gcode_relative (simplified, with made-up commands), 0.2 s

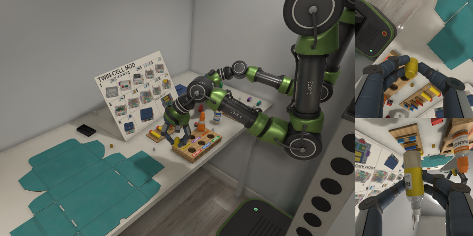R 522 56 966, 16 89 -43, -98 18 0, 26, tips 0 -21 145, 12 21 146, -12 21 147. L 366 355 941, 0 0 -100, 77 64 0, 12, tips 0 13 144, 12 -15 146, -12 -16 146. Base. Camera -121 891 1545, 55 -61 -57, -73 -69 3

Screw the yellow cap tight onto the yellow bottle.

T1 G91 G1 X5.2 Y-14.0 Z10.1 A0.3 B-0.9 C-3.5 S10.4
T2 G91 G1 X5.3 Y-2.1 Z16.8 A-2.0 B-1.6 C2.0 S0.0
